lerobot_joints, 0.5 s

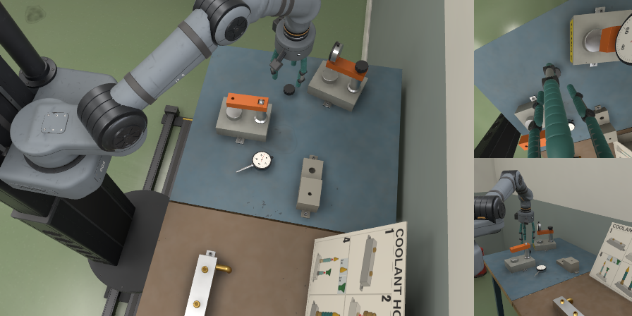R joints -9 -40 65 59 -11 62 -80, 527 422 96, -2 9 -100, 94 33 1, 68. Torso joints 864. Base. Camera 561 -326 1074, -12 41 -90, 98 20 -4
{"j1.pos": -9.1, "j2.pos": -40.1, "j3.pos": 64.9, "j4.pos": 59.1, "j5.pos": -11.0, "j6.pos": 62.0, "j7.pos": -80.3, "grip.pos": 53, "t1.pos": 863.9, "forward.pos": 0.0, "left.pos": 0.0, "turn_left.pos": 0.0}

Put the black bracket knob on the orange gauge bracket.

{"j1.pos": -14.6, "j2.pos": -35.8, "j3.pos": 70.3, "j4.pos": 54.3, "j5.pos": -17.2, "j6.pos": 64.2, "j7.pos": -87.4, "grip.pos": 56, "t1.pos": 864.0, "forward.pos": 0.0, "left.pos": 0.0, "turn_left.pos": 0.0}
